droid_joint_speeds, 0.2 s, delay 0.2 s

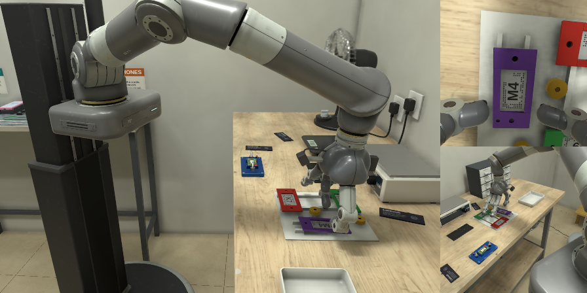R joints 32 65 47 70 -68 81 -117, 709 -80 37, -10 1 -99, -35 93 5, 48, tips 0 -37 159, 30 122 159, 0 34 161, -30 124 157. Torso joints 823. Camera 705 -758 459, -33 87 -38, 94 35 -1

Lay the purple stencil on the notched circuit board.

[-0.01, 0.05, -0.03, 0.00, 0.00, -0.07, 0.03, 0.69, 0.000, 0.000, 0.000, 0.000, 0.000, 0.000, 0.000, 0.000, 0.000, 0.000, 0.000, 0.000, 0.000]
